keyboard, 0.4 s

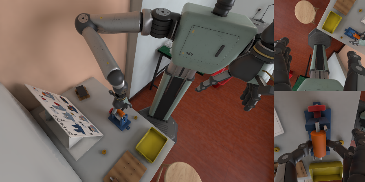R -18 704 424, 1 100 -1, 65 0 76, 25, tips 0 -23 144, 23 78 145, 0 20 146, -23 78 145. L 318 285 259, 0 100 0, -96 0 28, 126, tips 0 76 145, 23 -74 147, 0 -74 147, -23 -74 147. Base. Camera 1560, 10 75 65, 99 -13 0

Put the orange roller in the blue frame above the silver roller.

R> f9 x14
